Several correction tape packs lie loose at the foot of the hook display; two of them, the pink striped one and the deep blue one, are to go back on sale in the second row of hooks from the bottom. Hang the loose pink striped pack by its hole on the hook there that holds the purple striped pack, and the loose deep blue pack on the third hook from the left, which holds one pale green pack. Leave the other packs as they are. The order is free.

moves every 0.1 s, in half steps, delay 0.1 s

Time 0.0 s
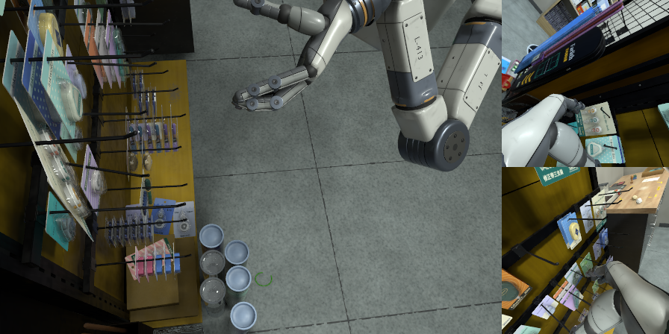C564 R476609402437565458458517589096t515488623i521606624m504606625r487607622l472604602e484560450 L503592333400497493495463593096t515512623i521394624m504394625r487393622l472396602e580634328

hold
Rm500498500
Ri498500500m500481499r500489501l500498501
Ri496500500m500456485r500458494l502476507
Ri495500500m502444462r502436467l506446496
Rm502458456r503448447l507438468
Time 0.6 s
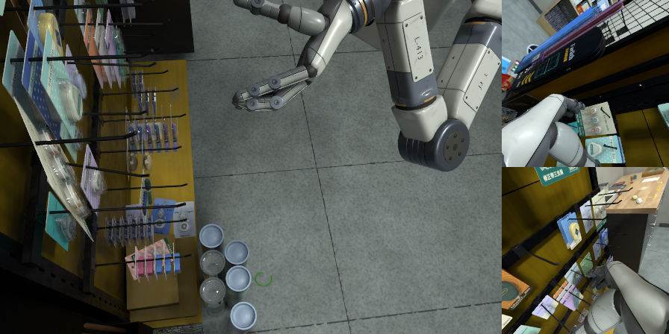C564 R476609402437565458458517589076t515488623i517605624m505553600r488551604l476564606e484560450 L503592333400497493495463593096t515512623i521394624m504394625r487393622l472396602e580634328

Ri498500500m502481468r502475456l504461454
Rl502488462
Rm500499493
Rm500500495r500501495l501501494
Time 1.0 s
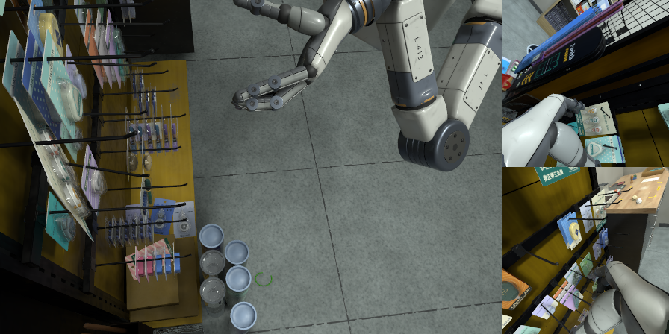C564 R476609402437565458458517589072t515488623i516605624m506543577r490539571l479539561e484560450 L503592333400497493495463593096t515512623i521394624m504394625r487393622l472396602e580634328

R500502500l500500498
R503506497499500496500
R508514493499498492500
R513524487499498485500
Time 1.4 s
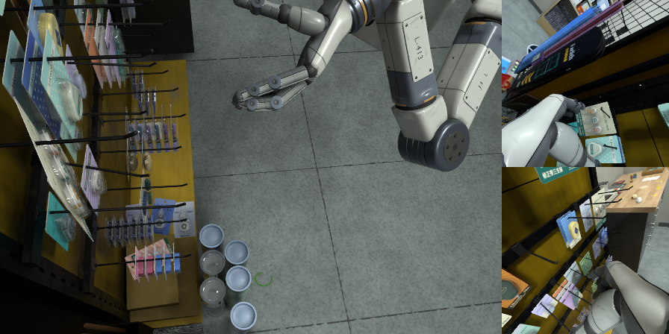C564 R477610401439567457458518589072t515488623i516605624m506544574r490540567l478539560e483560450 L503592333400497493495463593096t515512623i521394624m504394625r487393622l472396602e580634328

R520536483500498481500e499498484
R528546478498498475500e501496478
R536552475498500469500e499498477
R544560475498500463500e495502474
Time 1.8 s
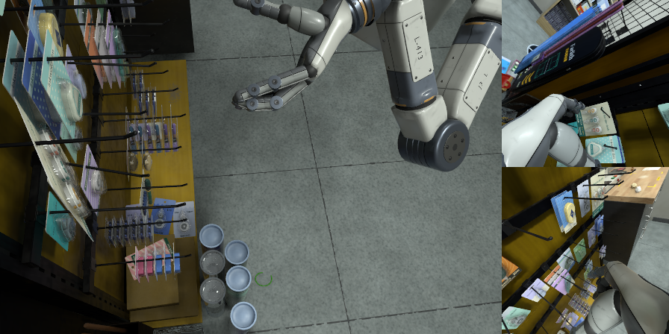C564 R485621395455577456462528588072t515488623i516605624m506544574r490540566l478539560e483560445 L503592333400497493495463593096t515512623i521394624m504394625r487393622l472396602e580634328

R556564473496502457500e494504470
R566566471495506453500e493506467
R576568470495510449500e492510463
R587566469494514445500e492512458
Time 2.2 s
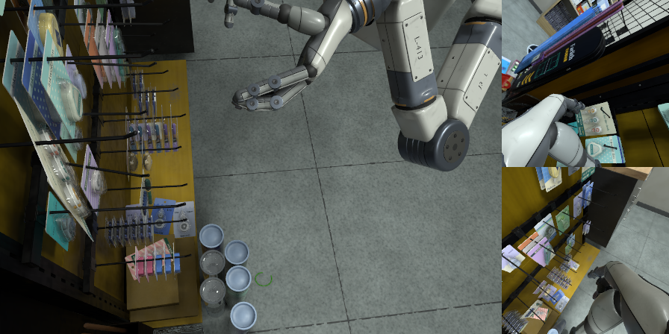C564 R498635390477586454476541588072t515488623i516605624m506544574r490540566l478539560e482561437 L503592333400497493495463593096t515512623i521394624m504394625r487393622l472396602e580634328

R596562465493518443500e492516456
R602556464495522441500e491520454
R607548462494530439500e493522454
R610538457494536439500e492526452
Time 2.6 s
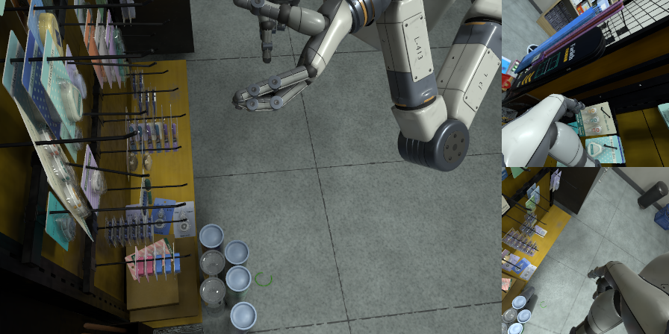C564 R521647381506587451511548587072t515488623i516605624m506544574r490540566l478539560e481564426 L503592333400497493495463593096t515512623i521394624m504394625r487393622l472396602e580634328

R607532449497542440500e493532449
R601524443497546442500e496536451
R595520436498550444500e496538451
R584516431499554448500e496544451
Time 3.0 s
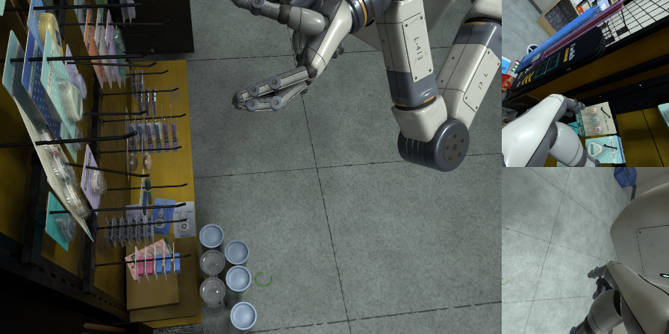C564 R546653367524578443562533571072t515488623i516605624m506544574r490540566l478539560e480571415 L503592333400497493495463593096t515512623i521394624m504394625r487393622l472396602e580634328

R570516426502560451500e499546452
R556516422503562453500e500548456
R541520423505562458500
R528524425507564464500
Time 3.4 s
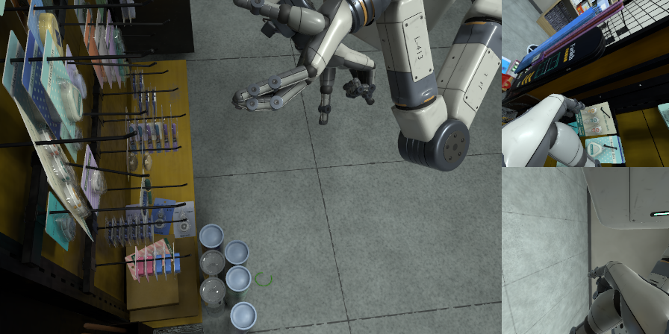C564 R556657352521573435591509539072t515488623i516605624m506544574r490540566l478539560e481581404 L503592333400497493495463593096t515512623i521394624m504394625r487393622l472396602e580634328

R514530430507564470500
R504536435506562475500
R496540444508558478500
R488542453509556482500e512552473
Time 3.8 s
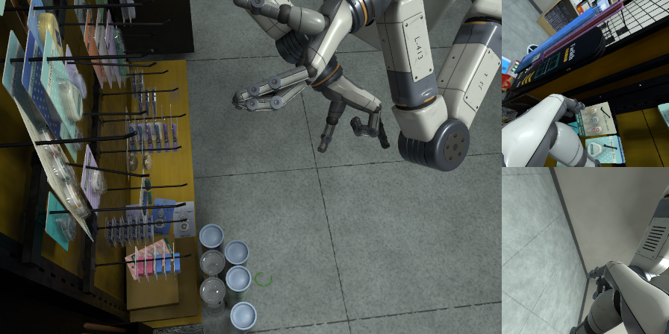C564 R556665336502575434599487489072t515488623i516605624m506544574r490540566l478539560e483591396 L503592333400497493495463593096t515512623i521394624m504394625r487393622l472396602e580634328

R483544463510554486500e511548477
R478546474509550490500e514540478
R478544480509544495500e514536480
R478540486508538497500
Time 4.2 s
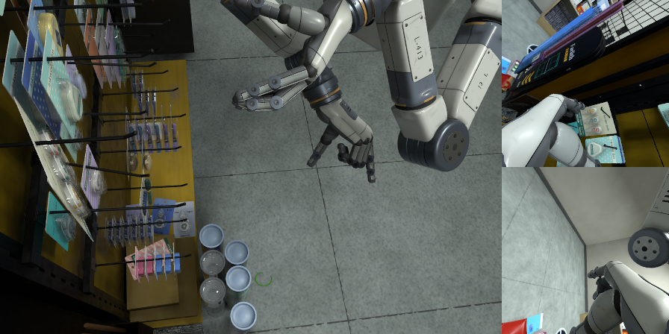C564 R551674331487579440589483457072t515488623i516605624m506544574r490540566l478539560e486600392 L503592333400497493495463593096t515512623i521394624m504394625r487393622l472396602e580634328

R481536494508534497500
R482532498506530498500
R487526498504524501500
R489520499504518501500
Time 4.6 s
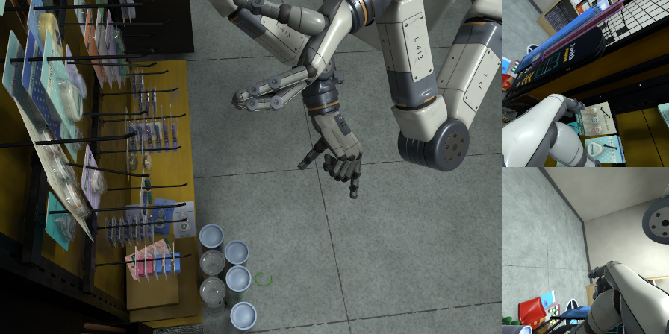C564 R547681331475582448577484438072t515488623i516605624m506544574r490540566l478539560e488606389 L503592333400497493495463593096t515512623i521394624m504394625r487393622l472396602e580634328

R492512501504512501500
R496506501
R498504501500502500500
R500502500
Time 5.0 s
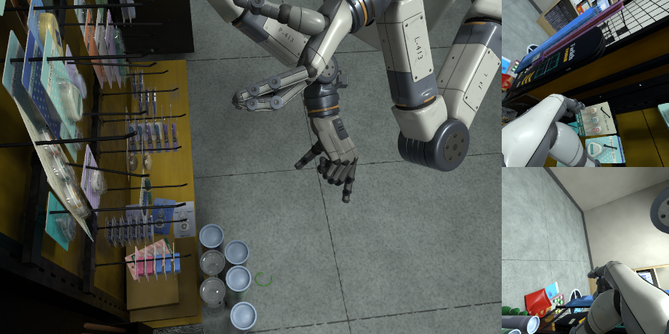C564 R546683331472583451573486433072t515488623i516605624m506544574r490540566l478539560e489608389 L503592333400497493495463593096t515512623i521394624m504394625r487393622l472396602e580634328

hold
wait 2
R500500500499498503500
R501498497497498505500
R500498494494496508500e499514503
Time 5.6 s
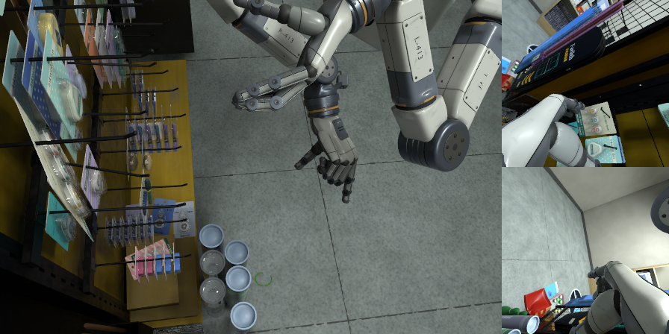C564 R546683331471582450574486434072t515488623i516605624m506544574r490540566l478539560e489607389 L503592333400497493495463593096t515512623i521394624m504394625r487393622l472396602e580634328

R501498491491494511500e496524506
R499498490491494516500e499528504
R498498488490492520500e498532507
R496498487489492523500e499538509
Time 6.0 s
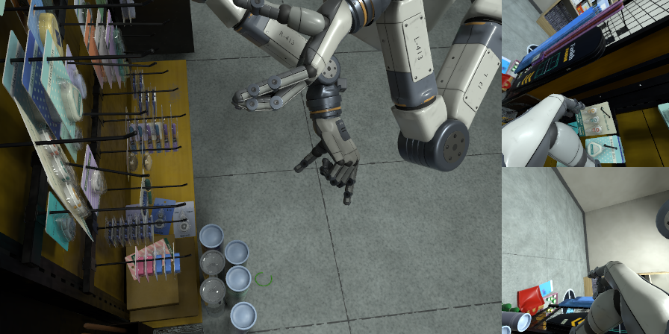C564 R546683329465576445578490438072t515488623i516605624m506544574r490540566l478539560e489613390 L503592333400497493495463593096t515512623i521394624m504394625r487393622l472396602e580634328

R493498485488492527500e498542511
R489498485487494532500e500546513
R483500487488494534500e501546515
R477502489489494537500e502550518
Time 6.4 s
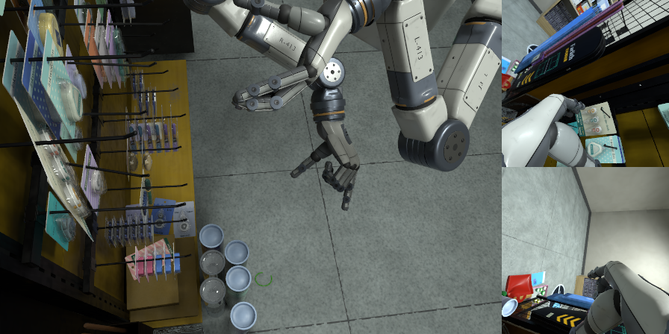C564 R543682325454562437582502443072t515488623i516605624m506544574r490540566l478539560e489623392 L503592333400497493495463593096t515512623i521394624m504394625r487393622l472396602e581634328

R472502491493496542500e503556522
R466504493496496546500e506558525
R461510498501496548500e508556529
R456514502507498551500e510554530
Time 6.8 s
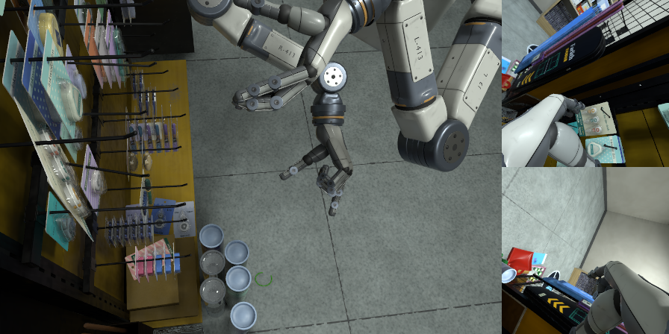C564 R536682323440543433579526445072t515488623i516605624m506544574r490540566l478539560e490634398 L503592333400497493495463593096t515512623i521394624m504394625r487393622l472396602e580634328

R454518509509498552500e513554532
R450520515513498551500e512552534
R450524521519496549500e512548536
R451528525525496549500e515546537
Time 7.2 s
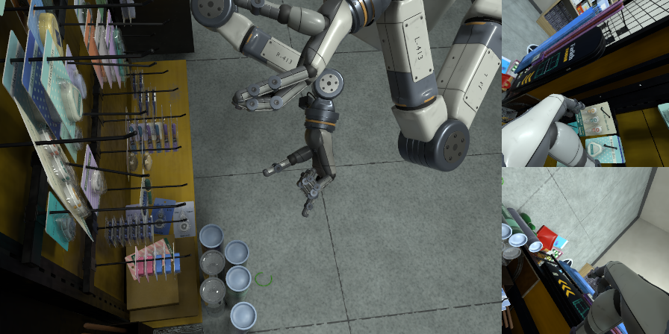C564 R525686327428522435562562452072t515488623i516605624m506544574r490540566l478539560e492645405 L503592333400497494495463593096t515512623i521394624m504394625r487393622l472396602e580634328

R453530529529496547500e517542537
R456532534531494542500e517538537
R460532537532494540500e517534537
R462532538533494535500e516532535
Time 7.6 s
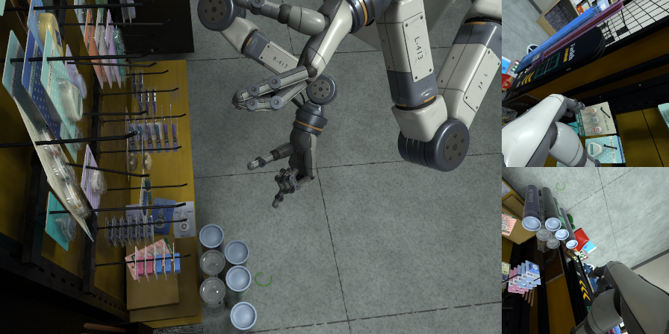C564 R515692334424513436539588472072t515488623i516605624m506544574r490540566l478539560e496654413 L503592333400497494495463593096t515512623i521394624m504394625r487393622l472396602e580634328

R466532537534494531500e515528533
R470530536532492527500e515524531
R475526534529492524500e513518527
R479524532525494519500e512514523
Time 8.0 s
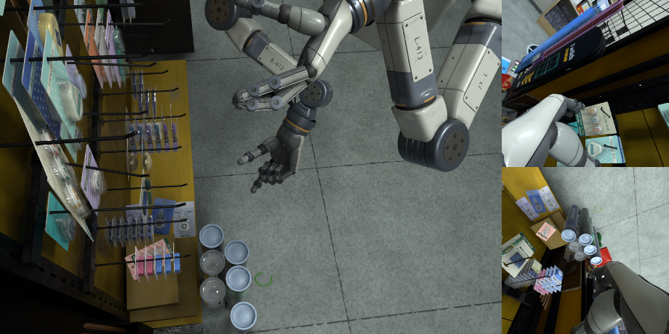C564 R509698341425513435523597493072t515488623i516605624m506544574r490540566l478539560e499659420 L503592333400497494495463593096t515512623i521394624m504394625r487393622l472396602e580634328

R484520527522496514500e508512518
R488516521518496511500e506510513
R492510513513498506500e505506509
R496506508e504502505
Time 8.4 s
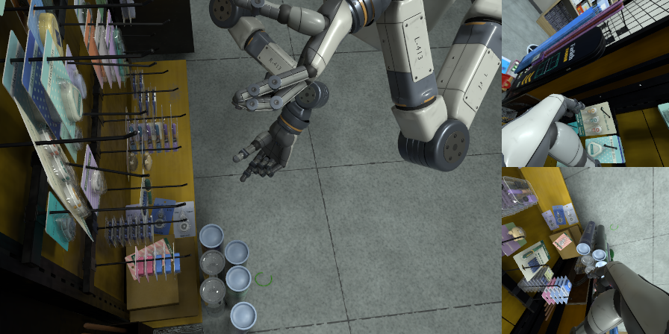C564 R506702347426516435513599510072t515488623i516605624m506544574r490540566l478539560e500661423 L503592333400497493495463593096t515512623i521394624m504394625r487393622l472396602e580634328

R499502503501500502500e501502502
Re500502500
hold
hold
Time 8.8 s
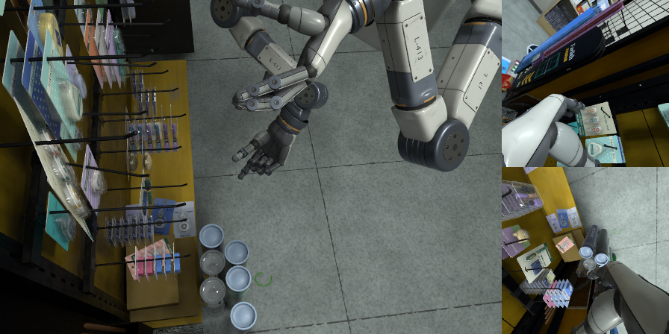C564 R505703347426515435512599510072t515488623i516605624m506544574r490540566l478539560e500661423 L503592333400497493495463593096t515512623i521394624m504394625r487393622l472396602e580634328

hold
R499504498 L500504500
R500510500e500510500 L500510500e500510500
R502518499e500520500 L500518500e500518500
R500524500e500526500 L500524500e500524500
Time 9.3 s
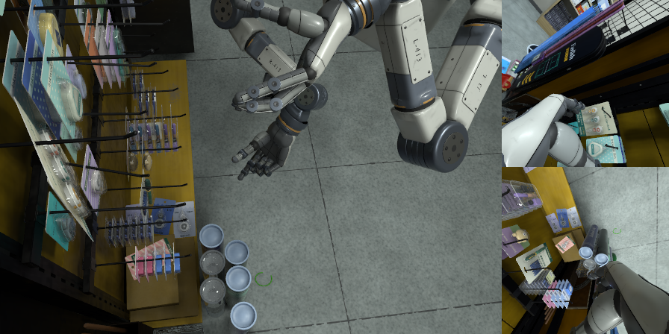C564 R506706347426515435512599510072t515488623i516605624m506544574r490540566l478539560e500663423 L503595333400497493495463593096t515512623i521394624m504394625r487393622l472396602e581636328

R500528500e500530500 L500530500e500530500
R500536500e498536501 L500536500e500536500
R500542500e500540500 L500542500e500542500
R500546500e501542502 L500546500e503546501
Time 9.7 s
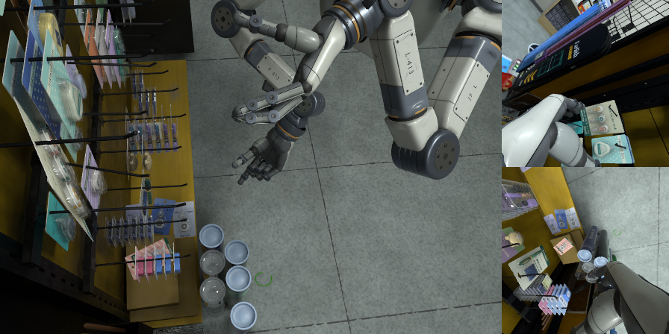C564 R505713347426515435512599510072t515488623i516605624m506544574r490540566l478539560e501671423 L503602333400497493495463593096t515512623i521394624m504394625r487393622l472396602e581644328

R500548500e503542501 L500550500e505548503
R500548500e503542501 L500548500e504546501
R500542500e500540500 L500542500e500540500
R500542500e500540500 L500540500e500540500
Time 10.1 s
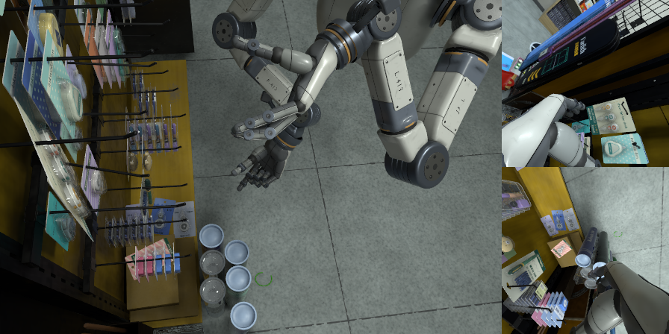C564 R505723347426515435512599510072t515488623i516605624m506544574r490540566l478539560e501680423 L503612333400497494495463593096t515512623i521394624m504394625r487393622l472396602e581654328

R500538500e498540501 L500538500e498538501
R500538500e500540500 L500538500e498540501
R500540500e500540500 L500540500e500540500
R500540500e500540500 L500540500e500540500
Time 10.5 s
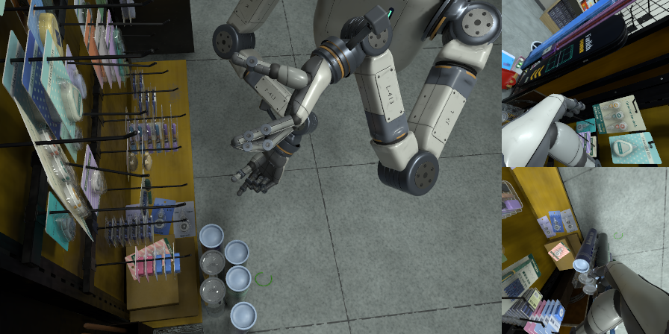C564 R505732347426515435512599510072t515488623i516605624m506544574r490540566l478539560e501689423 L503622333400497493495463593096t515512623i521394624m504394625r487393622l472396602e581662328

R500542500e500540500 L500542500e500540500
R500540500e500540500 L500540500e500540500
R500540500e500540500 L500538500e500540500
R500538500e500540500 L500538500e500538500
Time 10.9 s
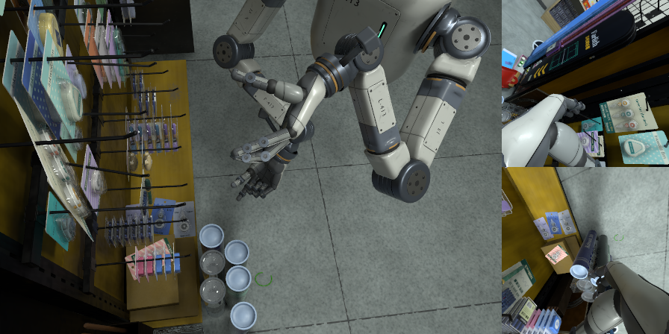C564 R505741347426515435512599510072t515488623i516605624m506544574r490540566l478539560e501697423 L503630333400497494495463593096t515512623i521394624m504394625r487393622l472396602e581671328

R500538500e500540500 L500538500e500538500
R500538500e500540500 L500538500e500540500
R501540502e498540501 L500540500e500540500
R500540500e498540501 L500540500e500540500
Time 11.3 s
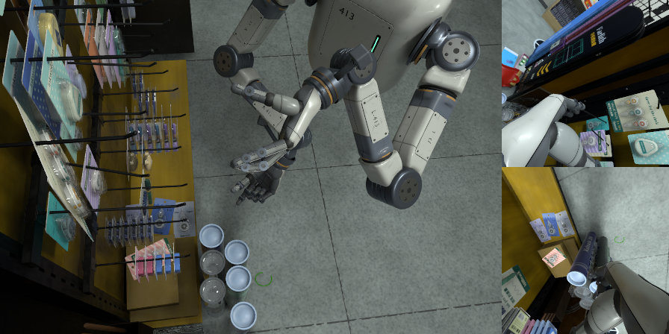C564 R505749347426515435512599510072t515488623i516605624m506544574r490540566l478539560e501706423 L503638333400497494495463593096t515512623i521394624m504394625r487393622l472396602e581680328

R500544500e500542500 L500544500e502542499
R500542500e500542500 L500542500e500542500
R500540500e500542500 L500540500e500540500
R500540500e500540500 L500538500e498540501
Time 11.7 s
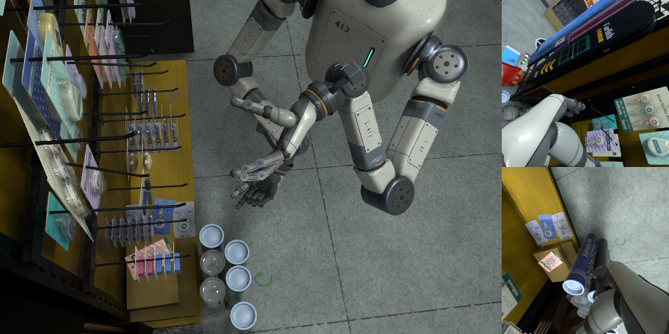C564 R505759347426515435512599510072t515488623i516605624m506544574r490540566l478539560e501715423 L503648333400497494495463593096t515512623i521394624m504394625r487393622l472396602e581689328

R500540500e500540500 L500540500e500540500
R500538500e500540500 L500540500e500540500
R500540500e500540500 L500542500e502540499
R500542500e500540500 L500540500e500540500
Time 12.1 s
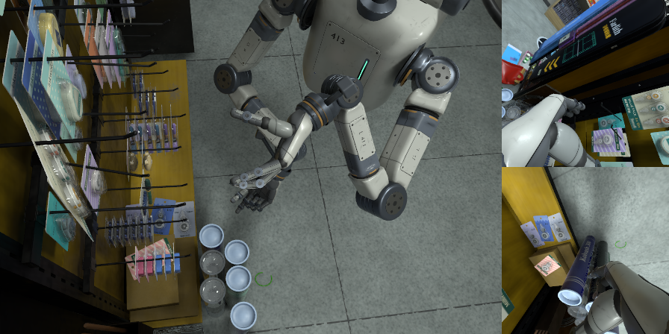C564 R505768347426515435512599510072t515488623i516605624m506544574r490540566l478539560e501723423 L503657333400497494495463593096t515512623i521394624m504394625r487393622l472396602e581697328

R500540500e500540500 L500540500e498540501
R500540500e500540500 L500538500e500540500
R500538500e500540500 L500538500e500538500
R500540500e500540500 L500540500e500540500
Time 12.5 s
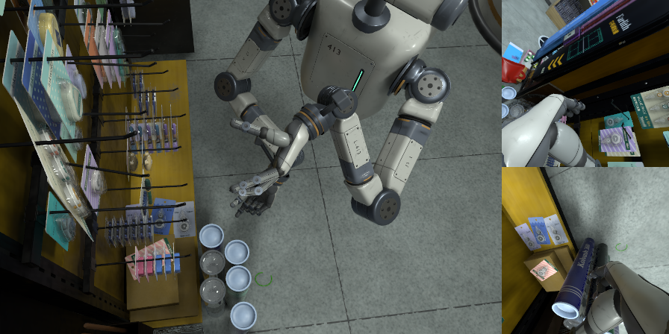C564 R505775347426515435512599510072t515488623i516605624m506544574r490540566l478539560e501732423 L503664333400497494495463593096t515512623i521394624m504394625r487393622l472396602e581706328

R500540500e500540500 L500540500e500540500
R500540500e500540500 L500540500e500540500
R500540500e500540500 L500540500e500540500
R500540500e500540500 L500540500e500540500
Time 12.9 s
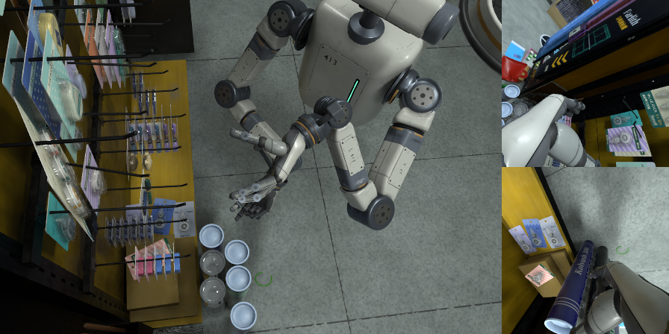C564 R505784347426515435512599510072t515488623i516605624m506544574r490540566l478539560e501741423 L503673333400497494495463593096t515512623i521394624m504394625r487393622l472396602e581715328

R500540500e500540500 L500540500e500540500
R500542500e500540500 L500542500e500542500
R500540500e500540500 L500540500e500540500
R500538500e500540500 L500538500e500538500
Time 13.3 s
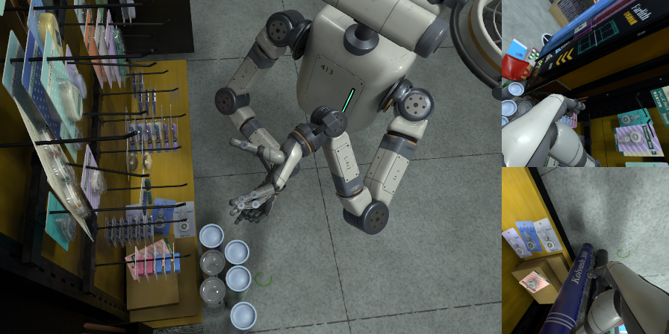C564 R505793347426515435512599510072t515488623i516605624m506544574r490540566l478539560e501750423 L503682333400497494495463593096t515512623i521394624m504394625r487393622l472396602e581723328

R500538500e500540500 L500538500e500538500
R500536500e497540499 L500536500e497538499
R500530500e496540499 L500530500e493534498
R500522500e497532499 L500522500e495526497
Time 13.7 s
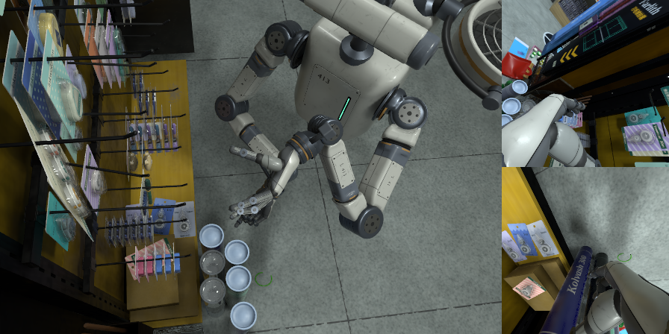C564 R505801347426516435512599510072t515488623i516605624m506544574r490540566l478539560e501758423 L503690333400497493495463593096t515512623i521394624m504394625r487393622l472396602e581731328

R500516500e500520500 L500518500e497518499
R500510500e500510500 L500510500
hold
L500502500
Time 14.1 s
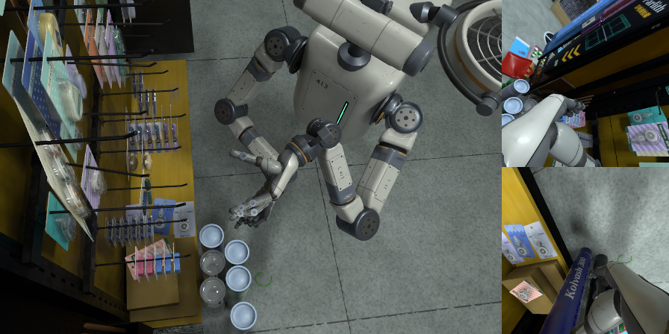C564 R505802347426515435512599510072t515488623i516605624m506544574r490540566l478539560e500761423 L503691333400497493495463593096t515512623i521394624m504394625r487393622l472396602e580734328

hold
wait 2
R500508500e500506500 L500508500e502508499
R500522500e500522500 L500524500e502522499
R500538500e500536500 L500538500e500538500
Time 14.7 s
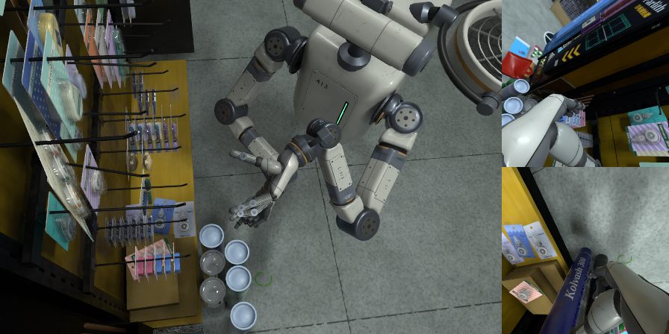C564 R505805347426515435512599510072t515488623i516605624m506544574r490540566l478539560e500763423 L503694333400497493495463593096t515512623i521394624m504394625r487393622l472396602e581736328

R500548500e500544500 L500548500e503546501
R500548500e500544500 L500548500e503548501
R500540500e500542500 L500540500e498540501
R500526500e498532501 L500524500e496526499
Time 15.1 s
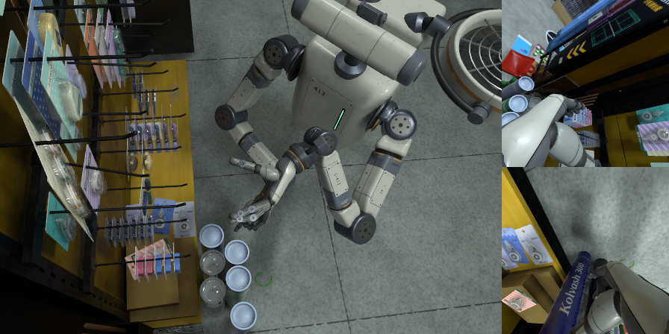C564 R505815347426515435512599510072t515488623i516605624m506544574r490540566l478539560e501772423 L503704333400497494495463593096t515512623i521394624m504394625r487393622l472396602e581746328

R500508500
hold
hold
hold
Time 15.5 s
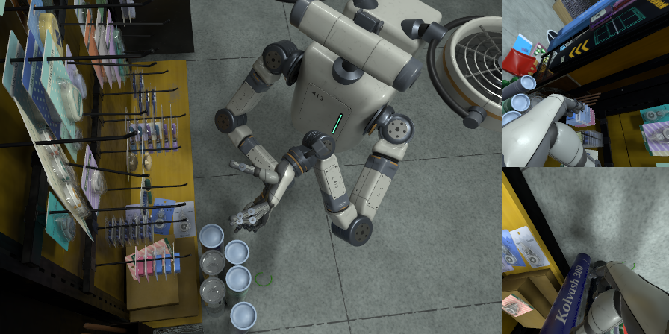C564 R505815347426515435512599510072t515488623i516605624m506544574r490540566l478539560e500774423 L503704333400497493495463593096t515512623i521394624m504394625r487393622l472396602e580747328

L500502500
R490502501499502496500t500510501i500490501 L501494491501498502500
R468504505494510487500t500512501i500489501 L508480474501492504500
R441506507487518479500t500513501i500487501 L518464458500486506500
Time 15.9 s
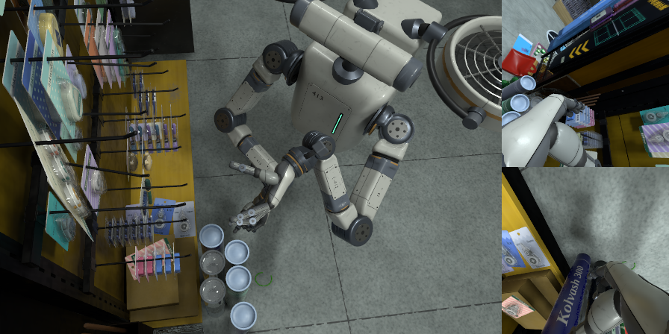C564 R502816347424517437516598507060t515496624i516597625m506544574r490540566l478539560e499774425 L504703330401496491493462592096t515512623i521394624m504394625r487393622l472396602e580746327

R421508510483522474500t500504501i500495501 L531454447498482511500
R409506512477526470500t500516501i500483501m500500498r500500498l501500498 L540450444499482515500e516482486
R401504514474528467500t500504500i500496500m501500500r500500499l501500500 L543452447499482515500e521482482
R401502514473528465500t500516499i500485499m500500498r500500498l500500499 L542456456498484513500e518484485
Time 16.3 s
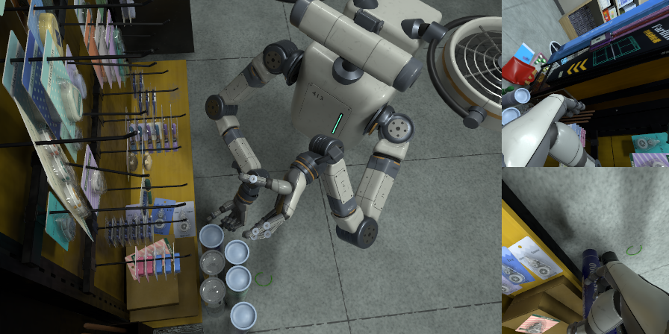C564 R483817350418525448537592487039t515509625i516583626m506544573r490540565l479539559e490770435 L512692318403486478485462591096t515512623i521394624m504394625r487393622l472396602e583742324

R402498510471528463500t500496499i500506499m500500501r500500501l500500501 L540462463498484513500e514488491
R412494502470528466500 L534470470498488511500e515492493
R423490492470528466500 L528476476499490509500e513494494
R433488483470528466500 L520484483500492506500
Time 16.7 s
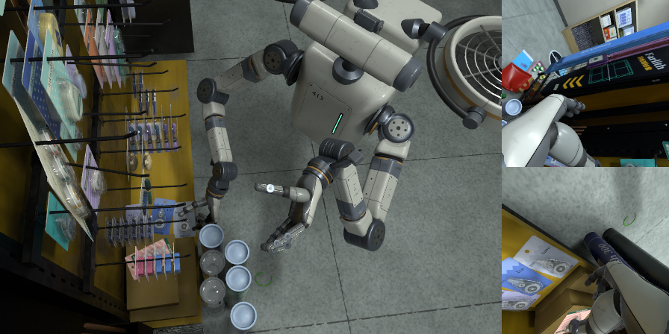C564 R462816351417539460554570454045t515506624i515588625m506544574r490540566l479539559e485764443 L520684310408478469479462590096t515512623i521394624m504394625r487393622l472396602e587740322

R442484473468528467500t500499500 L510492492499496503500
R452486465468528467500
R462484456468526467500
R473486450468524468500
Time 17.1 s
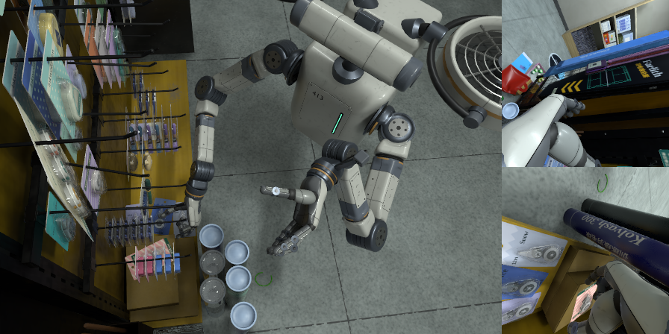C564 R453814344420549466557546431046t515505624i516588625m506544574r490540566l479539560e484764440 L521684310408477468478462590096t515512623i521394624m504394625r487393622l472396602e587740322

R479486444468524468500
R486488441468524468500
R494488445471520472500
R495490449477516474500
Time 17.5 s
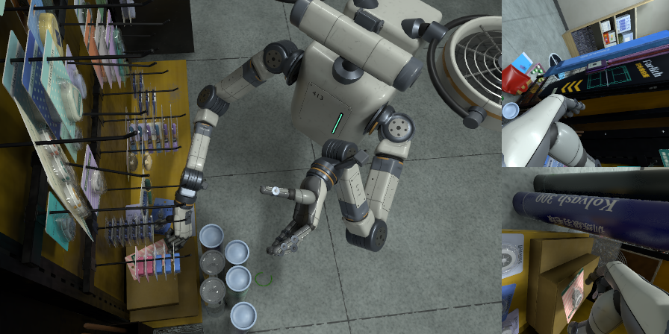C564 R450811332426559467550515415046t515505624i516588625m506544574r490540566l479539560e487766432 L521684310408477468478462590096t515512623i521394624m504394625r487393622l472396602e587740322

R490496451480514479500
R484506459486510484500
R478516472493504492500
R478516484
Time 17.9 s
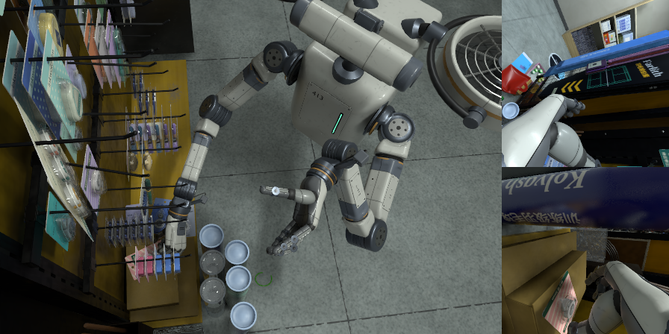C564 R447812324431564466545500410046t515505624i516588625m506544574r490540566l479539560e488764422 L521684310408477468478462590096t515512623i521394624m504394625r487393622l472396602e587740322

R489508493
R497502499500500500500
hold
hold
R497500499
